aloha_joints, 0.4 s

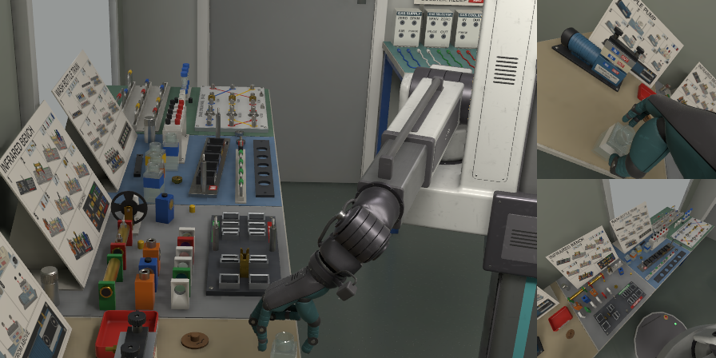R joints -83 86 166 -36 -78 81, 229 670 88, -1 -1 -100, 99 13 -1, 56, tips 15 12 122, 24 83 123, 6 83 123, -9 31 78, -19 32 70. Torso joints 640. Base. Camera -21 1790 849, 23 -90 -38, -96 -26 3
[-1.457, 1.495, 0.166, -0.632, -1.368, 1.420, 0.60, 0.015, 0.012, 0.122, 0.024, 0.083, 0.123, 0.006, 0.083, 0.123, -0.009, 0.031, 0.078, -0.019, 0.032, 0.070, 0.640, 0.000, 0.000, 0.000]

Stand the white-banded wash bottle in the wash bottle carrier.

[-1.457, 1.472, 0.167, -0.634, -1.350, 1.433, 0.60, 0.015, 0.013, 0.122, 0.024, 0.083, 0.123, 0.006, 0.083, 0.123, -0.009, 0.031, 0.078, -0.018, 0.033, 0.071, 0.640, 0.000, 0.000, 0.000]
